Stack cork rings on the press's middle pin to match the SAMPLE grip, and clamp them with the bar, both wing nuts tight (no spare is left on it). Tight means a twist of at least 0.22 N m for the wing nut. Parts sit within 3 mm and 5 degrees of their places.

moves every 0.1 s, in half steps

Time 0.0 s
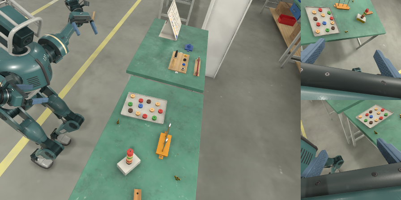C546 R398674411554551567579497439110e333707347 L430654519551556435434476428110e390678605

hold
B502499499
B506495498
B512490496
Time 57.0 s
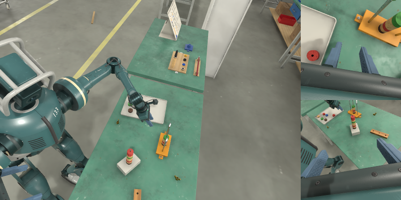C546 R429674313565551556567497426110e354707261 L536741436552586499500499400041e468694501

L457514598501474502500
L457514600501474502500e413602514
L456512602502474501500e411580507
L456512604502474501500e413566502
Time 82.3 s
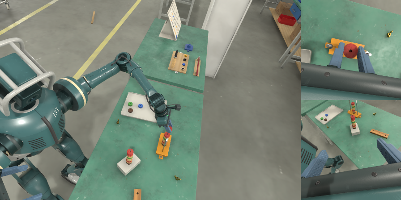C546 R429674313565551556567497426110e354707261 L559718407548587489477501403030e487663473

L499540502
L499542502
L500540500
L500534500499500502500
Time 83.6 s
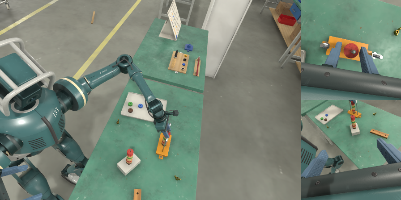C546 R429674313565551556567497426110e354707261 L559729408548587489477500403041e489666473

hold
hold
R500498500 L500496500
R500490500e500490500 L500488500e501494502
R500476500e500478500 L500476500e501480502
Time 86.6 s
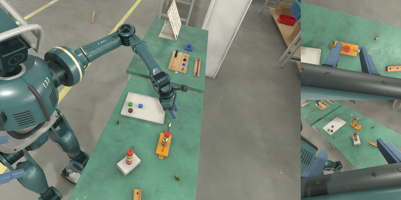C546 R429630313565551556567497426110e354663261 L559685408548587489477500403041e489623473

B500500501
B501501509
B503503524
B505505541
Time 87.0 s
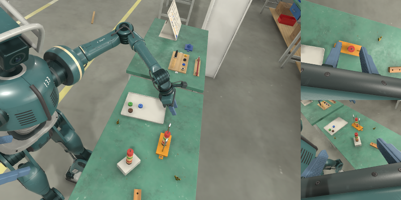C546 R434630315563550559570497429110e359663261 L559685416549587491482500402041e487623477

B507507555
B508508563
B508508566
B507507564
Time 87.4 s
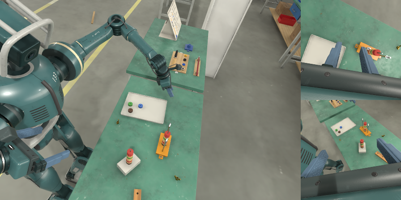C546 R452630327550551570582497443110e388663259 L556685450549587500501500400041e474623495

B506506557
B505505545
B504504529
B502502512
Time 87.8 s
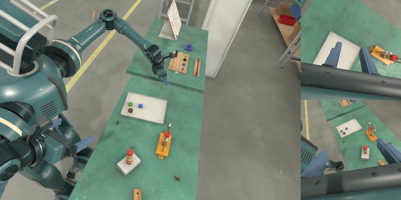C546 R462630337541551576589497454110e410663262 L551686471549587506513500401041e462623507

hold
B500500500
B500500503
R501500502 B501500506
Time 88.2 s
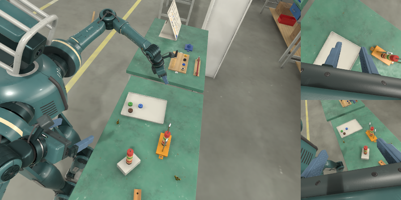C546 R462630337541551576589497454110e411663262 L550685471549587507513500401041e462623508

B501501508
B501501509
B501501509
B501501510
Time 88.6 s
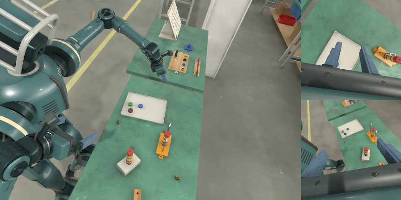C546 R465630339539551577590497456110e415663262 L549685476549587508516500401041e459623510

B502501512
B502502513
B502502514
B502502515
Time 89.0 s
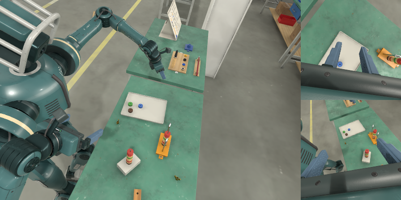C546 R468630342536551578592497460110e420663264 L546685483548587510520500402041e456623513

B502501516
B502502516
B502502517
B502502517
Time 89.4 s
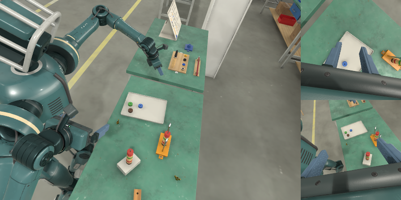C546 R471630347532551580594497465110e428663266 L543685491548587512525500403041e451623516

B502502518
B502502518
B502502517
B502502517
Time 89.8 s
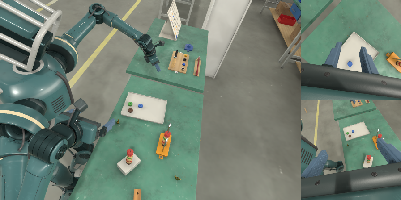C546 R475630352528551582595497470110e436663269 L538685499547587515530500405041e445623520

B502502517
B502502517
B502502517
B502502516
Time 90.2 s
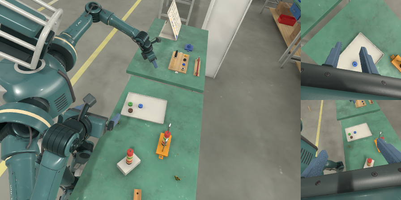C546 R478630357523551583597497475110e443663272 L534685507546587517535500406041e440623523

B502501514
B502501513
B502501513
B501502512
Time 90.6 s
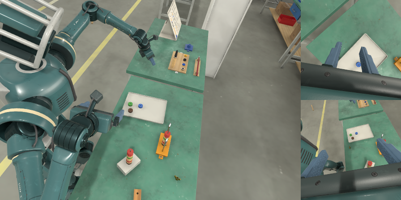C546 R480630360520551584598497479110e450663274 L530685513546587519539500408041e435623525

B501502511
B501501509
B501500508
B501500506
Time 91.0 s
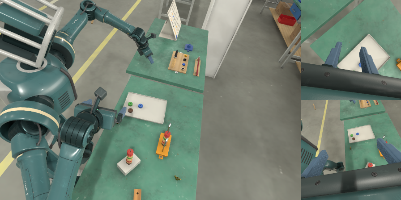C546 R482630363518551584598497481110e454663276 L527685517545587520541500409041e432623527

B501501505
B501501503
hold
hold
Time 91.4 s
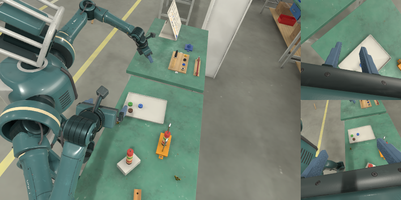C546 R482630364517551585598497482110e455663277 L527685518545587521542500409041e431623527

hold
hold
hold
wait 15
R506522493498500501460
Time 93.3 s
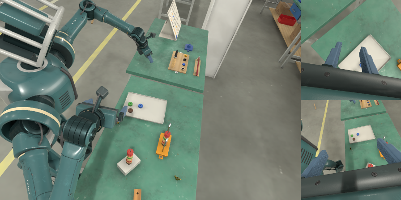C546 R482630364517551585598497482110e455663277 L527685518545587521542500409041e431623527

R514546485494498500460
R523570475491498502460
R527588470489498501460
R529598468487498503464
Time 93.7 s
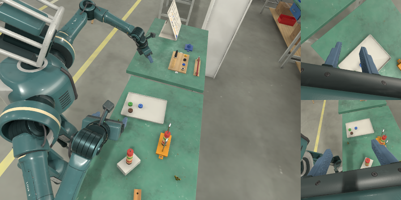C546 R487644359515555582599497484083e451674279 L527685518545587521542500409041e431623527

R530598466485496502500
R532598467485496502500
R530596466485498502500
R530598466485498502500
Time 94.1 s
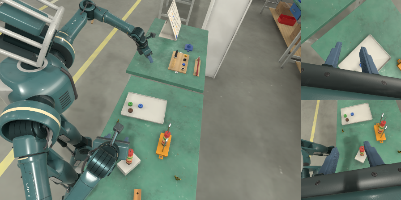C546 R493665352512564576599497487056e445686282 L527685518545587521542500409041e431623527

R530598466487498503500
R530596466487496503500
R530598466485496502500
R530596466485498500500e481520509
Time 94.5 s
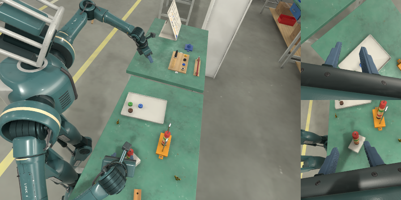C546 R499686344509571570599498490056e438692284 L527685518545587521542500409041e431623527

R530596466485498500500e485518509
R530594466487498503500e490512506
R530596466487498503500e493508504
R530596466485498500500e497508505
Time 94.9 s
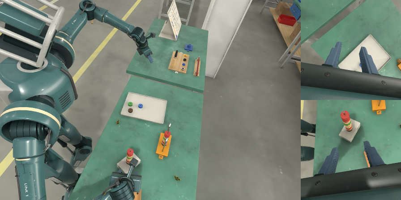C546 R506708337506577563600498492056e436695286 L527685518545587521542500409041e431623527

R530596466485498500500e502508507
R530594466487498503500e508508510
R530596466487496503500e513508512
R529592468487496501500e517510515
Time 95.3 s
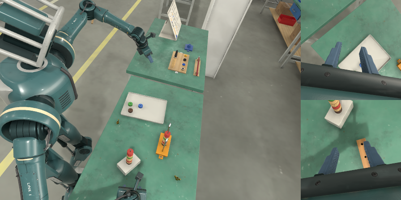C546 R512729329503583555600500495056e438697288 L527685518545587521542500409041e431623527

R527586470487498501500
R521568475489500501500
R515548483492500500500
R508524492
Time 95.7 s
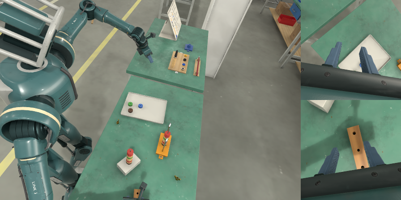C546 R517744324502587549600500496056e441699290 L527685518545587521542500409041e431623527

R503508497498500499500
hold
hold
R507522498500496500493
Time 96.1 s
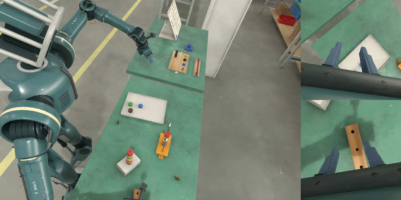C546 R517745323502587549600500497056e441699291 L527685518545587521542500409041e431623527

R514542495500494500500
R515548498500494500500
R509542498
R504536499
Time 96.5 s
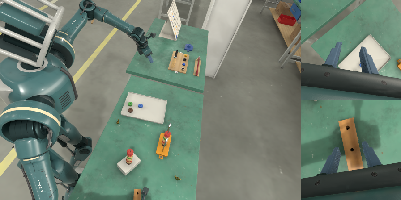C546 R520755323500587549600500500049e445701294 L527685518545587521542500409041e431623527

R502532501
R500520500
hold
R500500500
hold
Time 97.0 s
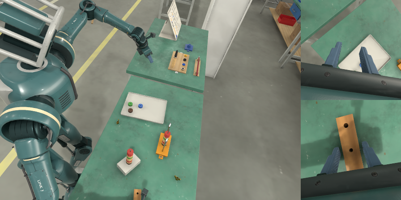C546 R520759323500587549600500500049e445702295 L527685518545587521542500409041e431623527

R500500500500500500460
R500500500500500500460
R500500500500500500460
R500500500500500500460
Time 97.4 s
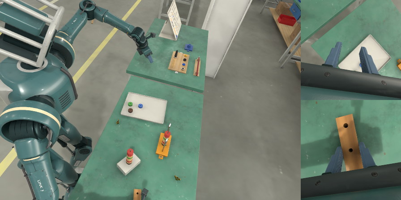C546 R520759323500587549600500500036e445702295 L527685518545587521542500409041e431623527

hold
hold
R500496500
R500476500e499498498
R503452505e500494494
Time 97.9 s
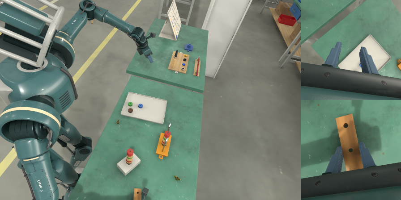C546 R520755323500587549600500500035e445702295 L527685518545587521542500409041e431623527

R510434525500502500500e507492496
R518428548500504500500e520494503
R527434569500506500500e531500516
R529446584502506501500e539506531
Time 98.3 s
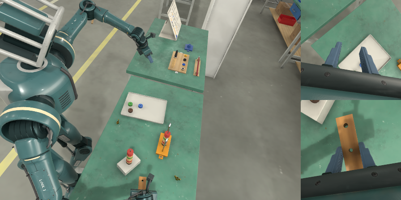C546 R525741335502588548600500496035e449701296 L527685518545587521542500409041e431623527

R534450592502508501500e544508538
R532452589500508500500e547506541
R532450589500508500500e550502546
R532452589500508500500e551498551
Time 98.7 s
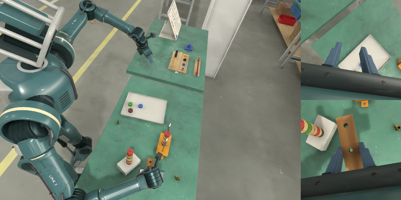C546 R532730354504587548600500490035e459702305 L527685518545587521542500409041e431623527

R534450590501508498500e552494555
R534452590500508500500e551492557
R534452592500508500500e553486559
R534454592500508500500e550484563
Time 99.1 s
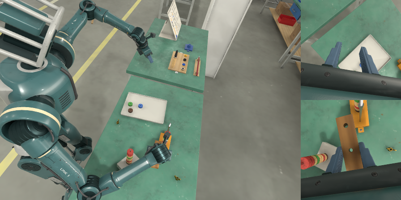C546 R540720374507588548599500485035e471700317 L527685518545587521542500409041e431623527

R534458590501508498500e547480566
R533464594501508498500e544478570
R535474594500508500500e539474572
R534482592500506500500e533474571
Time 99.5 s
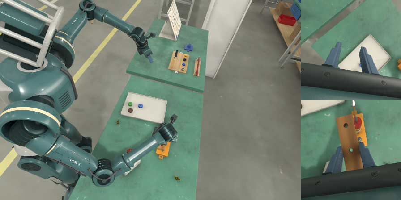C546 R548713394510588547598501479035e481695332 L527685518545587521542500409041e431623527

R526490575501506498500
R518498550
R510500525
hold
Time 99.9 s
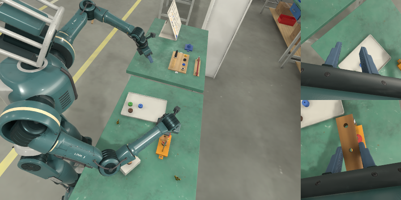C546 R551712403512588547597500477035e485691341 L527685518545587521542500409041e431623527

hold
R501500498
R498500499
R488500505
R481500509
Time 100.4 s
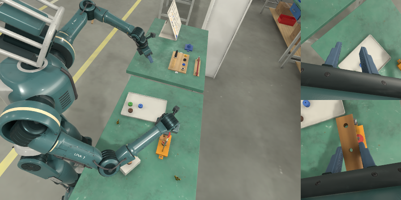C546 R549712404512587547597500477035e485691341 L527685518545587521542500409041e431623527

R486500507
hold
hold
R518500509
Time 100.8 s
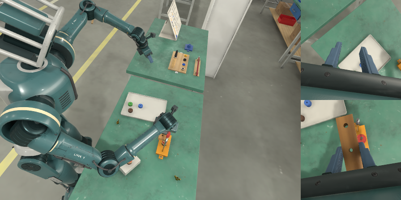C546 R549712405512587547597500477035e484692341 L527685518545587521542500409041e431623527

R535500517
R538506520
R531514516
R518516509
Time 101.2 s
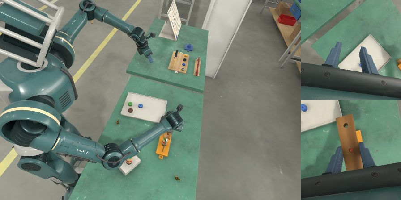C546 R556714409511587547597500477035e487687346 L527685518545587521542500409041e431623527

R509516504
R504516501
R502520501
R500520500
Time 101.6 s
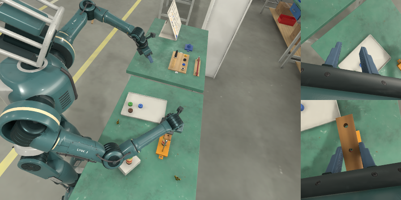C546 R557718409512587547597500477035e487687347 L527685518545587521542500409041e431623527

R498520499
R500522500
R500524500
R500522500
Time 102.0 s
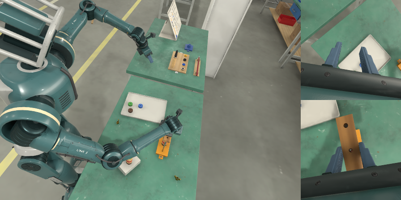C546 R557723409511587547597500477035e486689347 L527685518545587521542500409041e431623527

R500522500
R500518500
R500516500
R500508500
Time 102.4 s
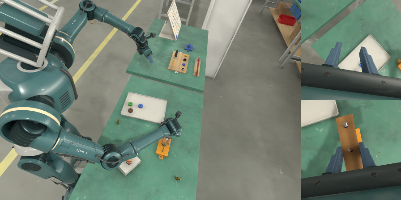C546 R557727409512587547597500477035e486690347 L527685518545587521542500409041e431623527

hold
hold
R500500500500500500517
hold
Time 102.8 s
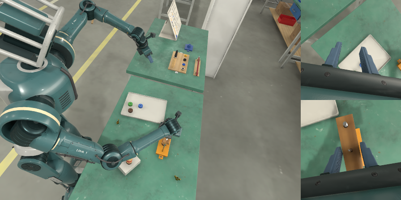C546 R557727409512587547597500477045e486690347 L527685518545587521542500409041e431623527

hold
hold
R500498500e498502508
R500482500
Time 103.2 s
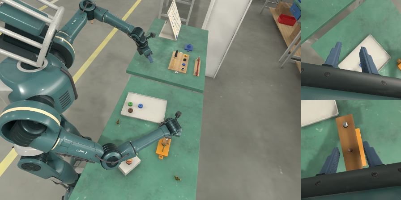C546 R557726409511587547597500477052e485690348 L527685518545587521542500409041e431623527

R500462500
R501442498
R500432500
R499440502
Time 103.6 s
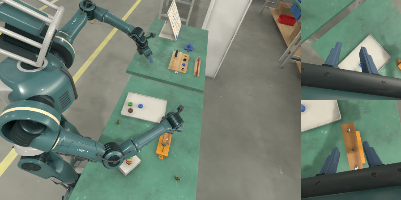C546 R557714409512587547597499477052e487687347 L527685518545587521542500409041e431623527

R500456500
R500478500
R500494500
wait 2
R501500496 B500500501
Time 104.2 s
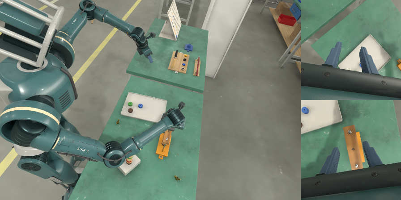C546 R557710409512587547597500477052e489684347 L527685518545587521542500409041e431623527

R503500490500502500500 B499501503
R505500481500504500500 B498502506
R507500473500504500500 B497503510
R511500466500506500500 B496503514
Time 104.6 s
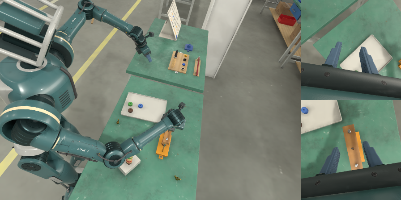C546 R557710408512587547597499476052e489685347 L524685521544587522543500410041e428623528

R513500460499506502500e498504485 B495504516
R515500452500508500500 B494505518
R516500448500508500500 B494506520
R517500444500508500500 B494506521
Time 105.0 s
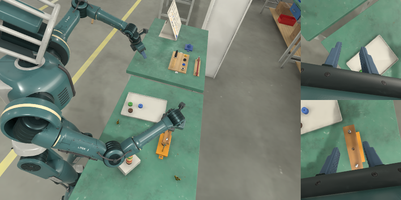C546 R557710409512587547597500476052e489686348 L514685529543587524548500412041e418623531

R517500443500508500500 B493505522
R517500444500508500500 B493505522
R515500444500508500500 B494505521
R516500446500508500500 B494506520
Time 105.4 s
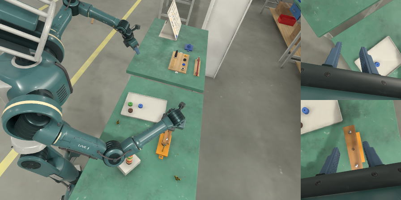C546 R557710408511587547597500477052e489686349 L502685538542587527554500416041e406623534

R515502452500508500500 B494505519
R513500458500508500500e496504482 B495504517
R512498464500506500500 B496504514
R510500472500504500500 B497503511
